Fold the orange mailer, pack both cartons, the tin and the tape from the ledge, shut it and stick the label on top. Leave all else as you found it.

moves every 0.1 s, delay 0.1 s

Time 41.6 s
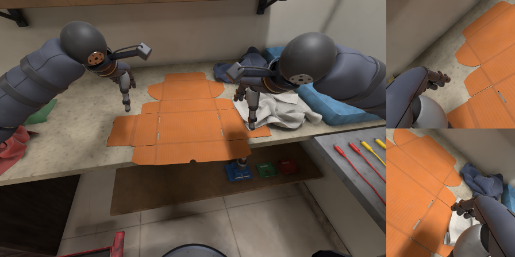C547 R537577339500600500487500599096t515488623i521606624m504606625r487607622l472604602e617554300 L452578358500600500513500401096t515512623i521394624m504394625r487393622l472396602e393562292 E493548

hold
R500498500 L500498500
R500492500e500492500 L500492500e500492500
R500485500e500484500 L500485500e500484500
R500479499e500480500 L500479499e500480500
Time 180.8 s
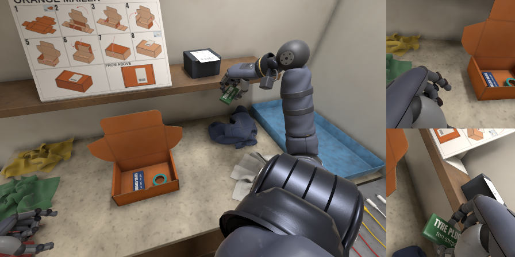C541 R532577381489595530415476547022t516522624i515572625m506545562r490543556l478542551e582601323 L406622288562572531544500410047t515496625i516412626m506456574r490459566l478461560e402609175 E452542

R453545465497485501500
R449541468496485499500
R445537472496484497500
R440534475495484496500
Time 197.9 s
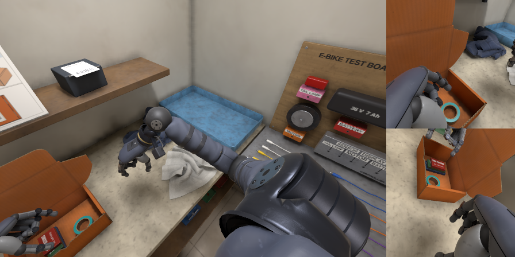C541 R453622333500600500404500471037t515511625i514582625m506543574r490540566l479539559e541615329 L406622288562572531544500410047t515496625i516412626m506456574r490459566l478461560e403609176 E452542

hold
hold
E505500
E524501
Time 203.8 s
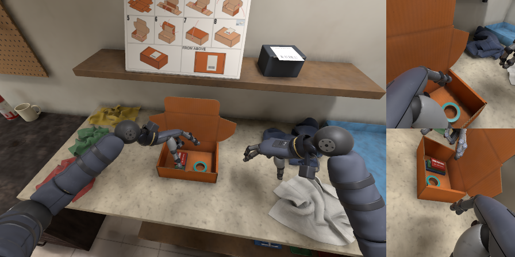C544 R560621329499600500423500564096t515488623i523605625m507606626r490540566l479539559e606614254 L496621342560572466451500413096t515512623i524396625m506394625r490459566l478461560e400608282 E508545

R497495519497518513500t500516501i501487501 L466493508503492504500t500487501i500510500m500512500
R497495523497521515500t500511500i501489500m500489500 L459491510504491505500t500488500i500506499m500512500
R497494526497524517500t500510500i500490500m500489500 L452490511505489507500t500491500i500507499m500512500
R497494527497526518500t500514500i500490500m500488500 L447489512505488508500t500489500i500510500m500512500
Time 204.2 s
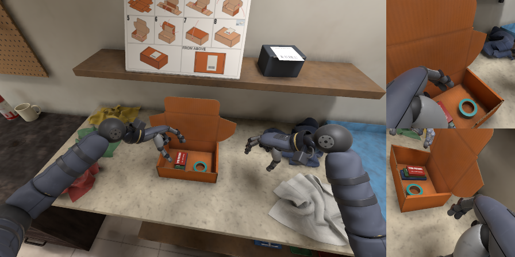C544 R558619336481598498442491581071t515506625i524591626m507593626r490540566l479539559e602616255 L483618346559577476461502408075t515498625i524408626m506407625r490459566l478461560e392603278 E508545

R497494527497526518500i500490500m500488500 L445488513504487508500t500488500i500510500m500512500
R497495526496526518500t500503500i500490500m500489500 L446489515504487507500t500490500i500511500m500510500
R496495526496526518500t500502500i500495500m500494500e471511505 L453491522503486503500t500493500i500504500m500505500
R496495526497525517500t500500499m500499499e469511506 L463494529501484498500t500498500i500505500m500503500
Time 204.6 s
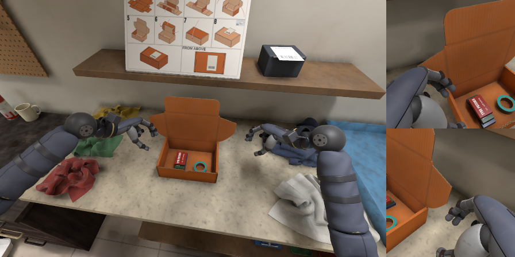C544 R556616349455589505482485597045t515518625i524577626m507578626r490540566l479539559e592621257 L459613352553585493479505402048t515485625i524421626m506423625r490459566l478461560e380592270 E508545

R496496524497523516500t500507499i500497499m500498499r500501498l500500499 L477498535499484493500t500502500i500502500
R497497521497521515500t500501500i500498500r500501500l501500500e482505504 L489501537499486488500t500497499i500505499m500504499l500500499
R497497518497519513500t500504500i500497500m500496500r500500499l500500499e491502502 L497502535499487486500t500498500i500501500m501500500l501500500
R498497515498516511500t500498500i500501500m500500501r500500501l500500501e497500502 L500502530499489487500t500496500i500502500m500501500
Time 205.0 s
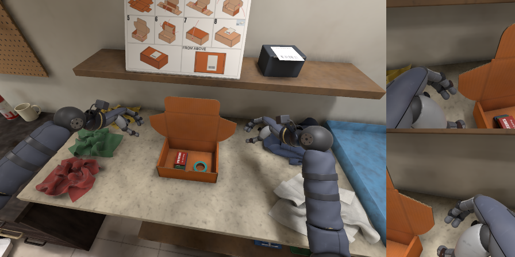C544 R554614360438576520520491597038t515521624i524574625m507574625r490540565l479539559e581624259 L448612367561579506502506400042t515483625i524426625m506426625r490459566l478461559e381594271 E508545

R498497512499513509500e500499502 L501502524499491490500t500499500i500499500m500499500
R498497510499511507500e502498502 L501502519499493492500m500499500
R498498506499506504500e502498502 L500501510499496495500t500501500
L500500503
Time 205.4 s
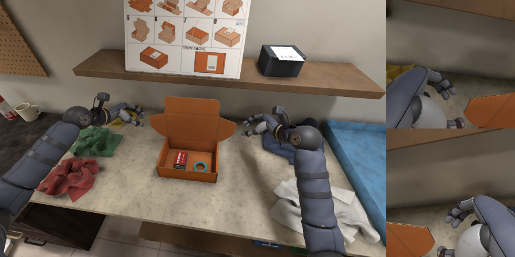C544 R552612366433567532541498591040t515520624i524574625m507574626r490540566l479539560e580624260 L448612379572568514517502401039t515480624i524426625m506426625r490459566l479461559e388600276 E508545

hold
hold
hold
hold
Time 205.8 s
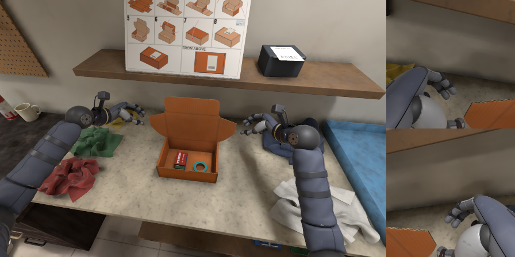C544 R552612367433567532542499591040t515519624i524574625m507574626r490540566l479539560e581624261 L448612380573567514518501402040t515481624i524426625m506426625r490459566l479461559e388600276 E508545

Re508498499
Re524493498
Re534487498
Re535484498
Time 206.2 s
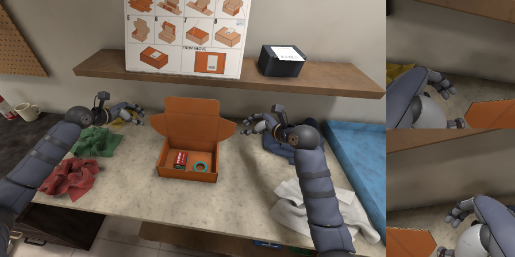C544 R552612367433567532542499591040t515519624i524574625m507574626r490540566l479539560e590621260 L448612380573567514518501402040t515481624i524426625m506426625r490459566l479461559e388600276 E508545

Re534482499
Re532481500
Re527481501
hold
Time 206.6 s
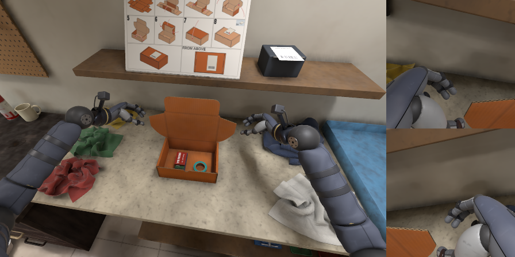C544 R552612367433567532542499591040t515519624i524574625m507574626r490540566l479539560e603613260 L448612380573567514518501402040t515481624i524426625m506426625r490459566l479461559e388600276 E508545

hold
hold
R487500502t500501500i500498500m500497499 L512500498t500498500i500501500m500501500
R474500504t500504500i500495500m500494499 L525500497500499500500t500495500i500505500m500505500
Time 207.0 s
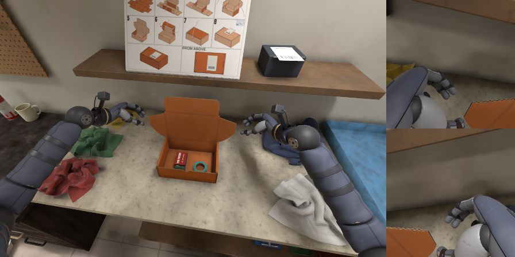C544 R552612367433567532543499590040t515519624i524574625m507574626r490540566l479539560e604612260 L448612380573567514518501402040t515480624i524426625m506426625r490459566l479461559e388600276 E508545

R473500505i500495500e485504513 L526500498t500495500
R479500504t500504500i500495500m500496500 L520500498t500495500i500505500m500505500
R489499502t500503500i500495500m500496500 L511500498t500496500i500505500m500505500
R496500500t500503500i500495500m500496500 L504499499t500496500i500505500m500505500
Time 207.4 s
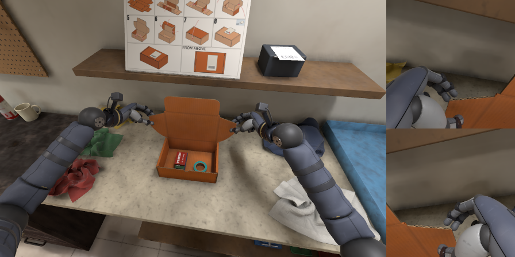C544 R541612368433567532542499591029t515524624i524568625m507568625r490540566l479539560e598614264 L459612379573567515519501402028t515475624i524432625m506431625r490459566l479461559e392603278 E508545

Rt500504500i500495500m500496500 Lt500496500i500505500m500505500
Ri500495500m500496500 Lt500495500i500505500m500505500
Rt500504500i500495500m500496500 Lt500496500i500505500m500505500
Rt500504500i500495500m500496500 Lt499495500i500505500m500505500
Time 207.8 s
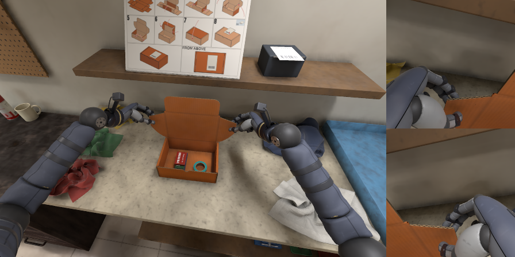C544 R541612369433567532542499591019t515528624i524562625m507562625r490540566l479539560e597614265 L459612379573567515519501402016t516469625i524438625m506438625r490459566l479461559e393604278 E508545

Rt500504500i500495500m500496500 Lt499495500i500505500m500505500
Rt500504500i500494500m500496500 Lt500495500i500505500m500505500
Rt500504500i500494500m500496500 Lt500495500i500505500m500505500
Rt500504500i500494499m500495500 Lt500495500i500506500m500506500
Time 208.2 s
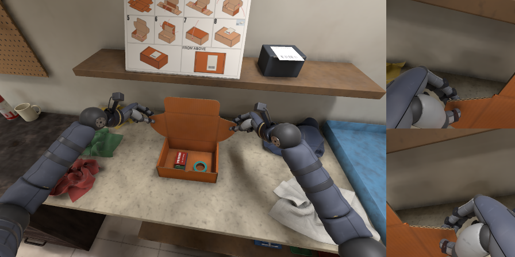C544 R541612369433567532542499591009t515533624i524555626m507558625r490540566l479539560e597614265 L459612379573567515519501402005t515464625i524444626m506444626r490459566l479461559e393604278 E508545

Rt500504500m500495500 Lt500499500i500502500m500501500
Rt500504500i500498500m500495500 Lt502484493i498507496m499508495r500500499l500500499
Rt500501500i499500500m500499500 Lt504469484i496513493m498515490r500500497l500500497
Rt501515494i498493497m499493496r500500498l500500499 Lt506460476i495518490m498520487
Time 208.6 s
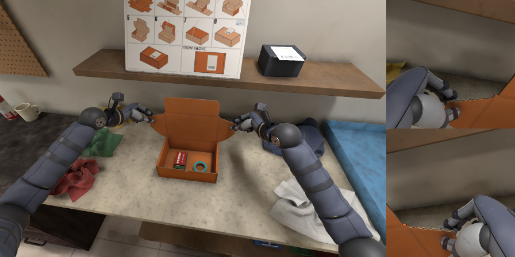C544 R541612369433567532542499591001t515536625i524551626m507553626r490540566l479539560e597614265 L459612379573567515519501402000t515461624i523449625m506446625r490459565l479461559e393604278 E508545

Rt503530486i496486493m498486491r500500497l501500497 Lt506462478r500500497l501500497
R500500499500502500500t505539477i495481490m498481487r500500497 L500500499500498500500m495520488r500500497
R497500494500510501500t505537478i494482490r500500497l501501497 L501500494500491499500l501499498
R494500489500518502500t506537478i494481490m497480488r500500497 L503501488500482498500r500500497l500500498
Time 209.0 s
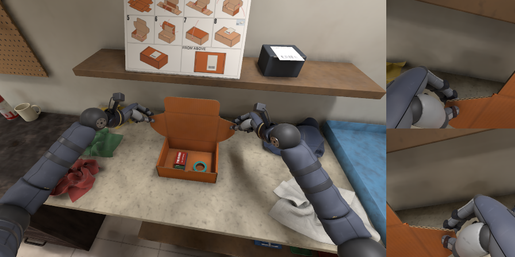C544 R540612368435566537548499588000t514540623i523550625m506553625r490540563l479540557e595616264 L459612378572567519525501403000t515459623i524449624m507446625r490460561l479461555e393605276 E508545

R493501486501522502500t507536480i495480490r500500497l500500498 L505501484500477498500
R491501486502524502500r500500497l500500498 L506501484501476498500r500499497l500500498
R490501487501525502500e464516494 L507501486501476498500
R488501489501525502500t507536479i495480489m498479487r500501497l500501498e473507502 L509501487501476497500
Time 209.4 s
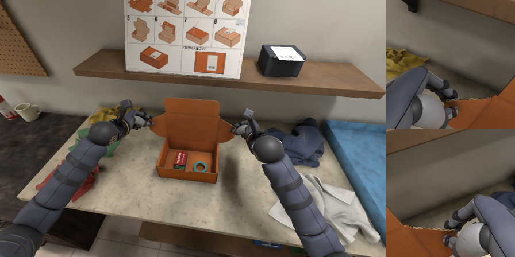C544 R539612363448564556573499569000t514540623i523550625m506553625r490540560l479540554e584623260 L460612373564565542554501416000t514459623i524449624m507446625r490459558l479461553e400614271 E508545

R487501490502524502500e479501509 L510501487502476497500t508463478m497521487r500499498l500499499
R486501490502523502500r500501498l500501498e482499513 L511501487502477498500
R485501492502517502500e485498512 L512501489501483498500
R485501493502511501500e487499507 L513501490502489498500r499499499l500499499
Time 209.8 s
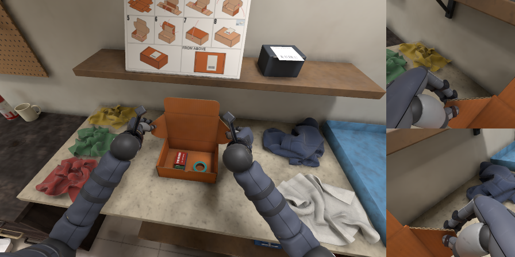C544 R535612359469561573592500539000t514540623i523550625m506553625r490541557l478541552e574625263 L462612368548561563579501439000t515459623i524449625m507446625r490458556l479460552e417625267 E508545

R486501494503508501500t507536479r500501499l500501499e486501504 L513501491502492498500
R485500495503506501500 L513500491502493498500
R485500496502505501500 L514500492502495498500m498518489r500499500l500499500
R485501497502503502500t506537479m498482489r499501500 L514500494503497498500
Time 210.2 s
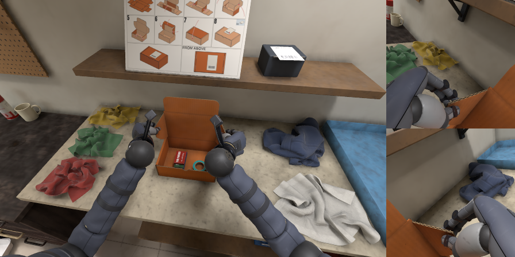C544 R529612357479558579596499527000t516539623i524550625m506550624r490542556l478542551e567625265 L467612365540558571587500451000t516460624i524448625m506449624r490457556l478459551e428629264 E508545

R485501499503501501500 L515501496
R486501499503499501500i494478488m498484490 L515501496502501499500
R489503495 L511503493t505461477i494521490m499516491
R493506491t504539478m498485491 L506506489
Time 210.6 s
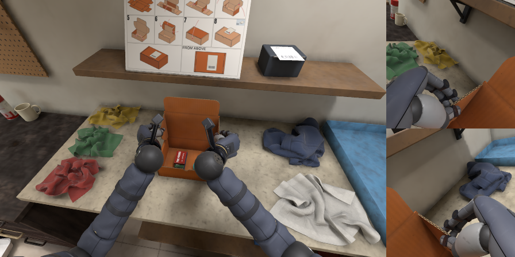C544 R526613356480555581597500524000t517538624i523551626m506549624r489543556l478542551e564625264 L470613363539555574588500453000t518460624i524447625m506449624r490457556l478458551e432630262 E508545

R493509487 L504509486
R493513484 L504513484
R493517483e506505486 L504517483t503462477i494522488e489500479
R493521483e507505485 L503521483
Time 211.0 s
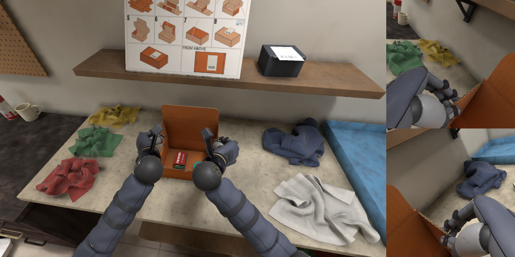C544 R525616351480553582597500524000t517538624i523552626m507550624r489543556l478542551e564627260 L470616357539554575589501454000t517460624i524446626m506448625r490457556l478458551e431632256 E508545

R494525484e506506483 L503524484
R494527486e505506482 L503527485
R495528489498498500500e505504484 L503528488
R496528492e506503487 L503528491
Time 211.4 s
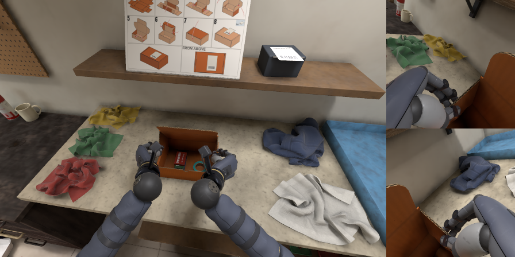C544 R524625344480553582597499524000t517538624i523551626m507550625r489543556l478542551e567630253 L469625351539553575589501453000t517460624i524446625m506448625r490457556l478458551e426632246 E508545

R497525496t503539478 L503525495
R498521499t502530486i496483492m498488493 L503521498t501470485i496517492m499513492
R498513501t500511497i499494498m499496498 L503514500t500489496i499506498m500504498
R498507501t500499500i500501500m500501500 Lt500501500i500499500m499499500
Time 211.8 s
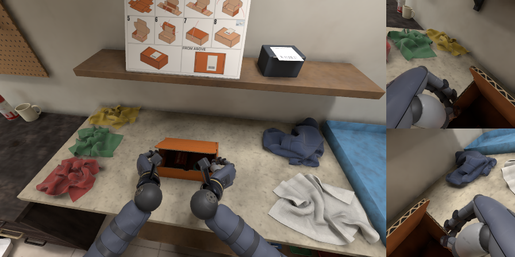C544 R524634341480553582597499524000t516537624i523552626m506550624r489543556l478542551e568631248 L468634348539553575588501453000t517461624i524446625m507448625r490457556l478458551e424631240 E508545

Rt500499500i500502500m501503500 Lt500502500i500498500m499498500
R498502501t500497499i500503499m501504500 Lt500503500i500497500m500496500
Rt500496499i500503499m500505500 Lt500503500i500496500m500495501
Rt499489500i500514500m500513501r500499502l501498503 Lt499510500i500489500m500485501r500502504l501502502
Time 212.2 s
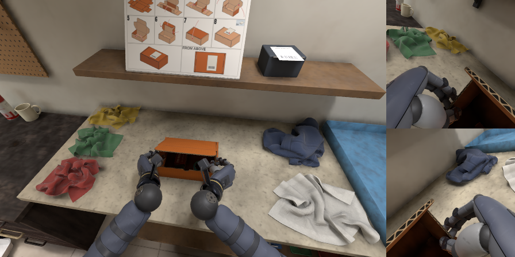C544 R523634341479554581597500525005t517535624i524556626m507553624r489543556l478542551e568631248 L469634348540554574588500452005t517464624i524442626m506446624r490457556l478458551e424631239 E508545

Rt499492501i499515499m499513501r500498506l501497504 Lt498509500i500488499m500483501r500501503l500501503
Ri499511499r500499504l500499503 Li499490499m500483501r500502506l501502505
Rt499499500i500502500l500500502 Lt499503500i500498500m500490501r500500504l500501503
Ri501498501r500500502l500500502 L500500500i500502500m500501500r500500504l501502503
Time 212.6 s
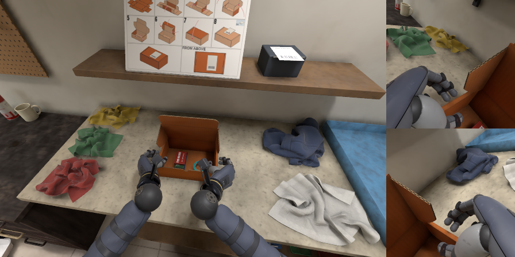C544 R523635341479555581597500526028t516526625i523570625m506567625r490541561l478540555e568631248 L469635348541555573588500452029t515473624i523429625m506428625r490459561l478460555e424631239 E508545

Lm500505500r500500502l501501503
Ri500498500r500500502l501500502 Li500502500r500500502
Rr500500502 Lr500500502
Rr500500502l501500502 Lm500501500l500500501
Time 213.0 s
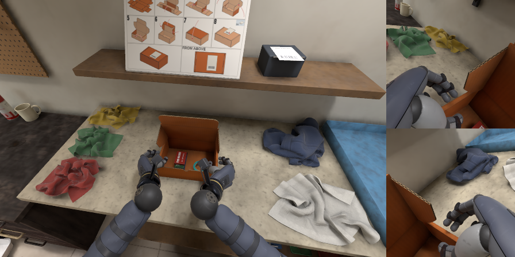C544 R523634341479555581597500526026t515526624i524567625m506567625r490541564l478540557e568631248 L469635348541555573587500451026t515474624i524432625m506432625r490459565l479461559e424631239 E508545

R501499499t500496500i500504500m500505500r500500502 L499500500t500506500i500495500m500495500r500501501
R505496497499498498500t500487500i500513500m500513500 L495499499500502499500t500514500i500486500m500486500r500501501
R509492494499497496500t500487500i500513500m500513500r500499501l500499501 L491499499500505498500t500521500i500479500m500479500
R512487492499496495500 L488499498501506497500t500525500i500477500m500476500
R514484491499494493500 L486497498501507496500t500524499i500479500m500475500
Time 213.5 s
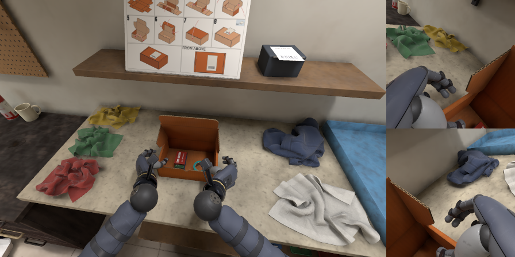C544 R525633340478556580596497528047t515516624i524578626m506578626r490541565l479539559e571631247 L467634348544554572586499448053t515487624i524419625m506419625r490460566l479462559e420630239 E508545

R516480495499493491500e525493504 L485497498501508495500t500517498
R516476502499492489500 L485498499501509495500i500494499
R512473511498490488500 L487499503501510495500i500496499
R507473518498490488500 L490500506501511494500e468480505
